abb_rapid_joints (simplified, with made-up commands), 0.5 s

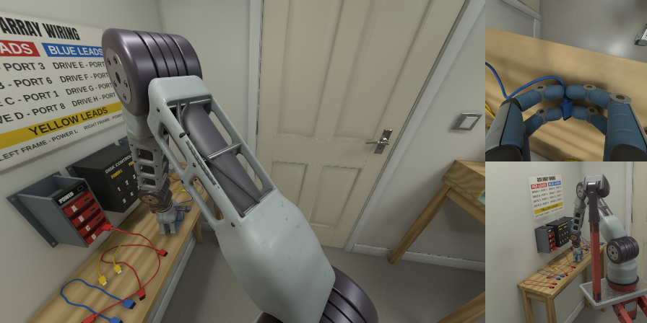R joints -8 41 115 -42 15 -95, 832 35 824, 24 -14 -96, -77 58 -28, 1, tips 19 -10 127, 18 8 126, -18 15 130, -18 -13 129. Torso joints 419. Base. Camera 277 132 1414, 65 -56 -51, -65 -76 0
MoveAbsJ [-8.0,40.9,115.1,-42.4,14.5,-95.1], v10, fine, tool0;
g_MoveTo 1.4;
Set_thumb [18.7,-9.8,127.3];
Set_index [18.4,7.7,126.3];
Set_middle [-18.4,14.8,130.2];
Set_ring [-18.4,-13.2,128.5];
Set_torso [418.9];
Set_base [0.0,0.0,0.0];

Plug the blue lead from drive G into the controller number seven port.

g_MoveTo 12.4;
Set_thumb [18.8,-14.0,130.1];
Set_index [18.4,14.9,130.7];
Set_middle [-18.4,13.2,130.8];
Set_ring [-18.4,-15.2,131.6];
